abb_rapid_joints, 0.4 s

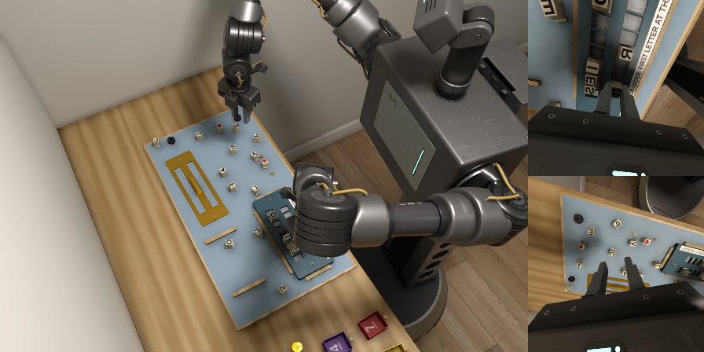R joints -45 138 38 129 -56 14 131, 422 -329 992, 0 0 -100, -58 81 0, 31. L joints 109 -5 -125 121 -49 -1 -52, 366 36 869, 0 0 -100, -99 -15 0, 16. Torso joints 717. Base. Camera 655 539 2061, -18 -51 -84, -94 34 -1
T_ROB_R: MoveAbsJ [-45.2,138.2,38.0,128.6,-56.1,13.9,130.6], vmax, fine, tool0;
T_ROB_R: g_MoveTo 30.7;
T_ROB_L: MoveAbsJ [108.8,-4.8,-124.9,121.3,-49.5,-0.9,-51.5], vmax, fine, tool0;
T_ROB_L: g_MoveTo 15.8;
Set_torso [717.0];
Set_base [0.0,0.0,0.0];

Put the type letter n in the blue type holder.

T_ROB_R: MoveAbsJ [-45.2,138.2,38.0,128.5,-56.1,13.9,130.6], vmax, fine, tool0;
T_ROB_L: MoveAbsJ [108.0,-5.0,-125.3,120.9,-49.5,-1.6,-51.8], vmax, fine, tool0;
T_ROB_L: g_MoveTo 0.0;
Set_base [-0.1,0.0,0.0];
